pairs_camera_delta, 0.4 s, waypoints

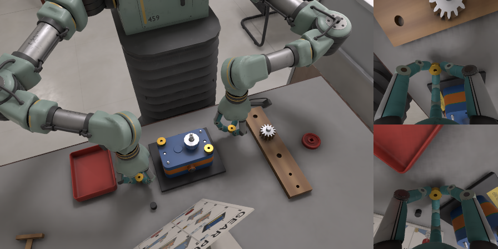R -138 153 811, 5 59 81, 84 -46 29, 20, tips 0 -18 145, 16 9 145, -16 9 145. L 142 12 882, 5 59 80, 50 68 -53, 20, tips 0 18 145, 17 -10 146, -15 -8 145. Base. Camera 763, -5 -59 -80

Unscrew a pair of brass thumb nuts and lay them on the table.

R: position x=+0 y=+7 z=+9 rotation rx=-0.4 ry=-0.1 rz=+0.1 grip=-15 thumb thumb_x=+0 thumb_y=+8 thumb_z=-4 index index_x=-12 index_y=-7 index_z=-6 middle middle_x=+12 middle_y=-7 middle_z=-6 | L: position x=+4 y=+13 z=+19 rotation rx=-0.4 ry=+0.2 rz=+0.5 grip=-15 thumb thumb_x=+0 thumb_y=-8 thumb_z=-3 index index_x=-11 index_y=+7 index_z=-6 middle middle_x=+10 middle_y=+4 middle_z=-5 | base forward=+0 left=+0 turn_left=+0.0
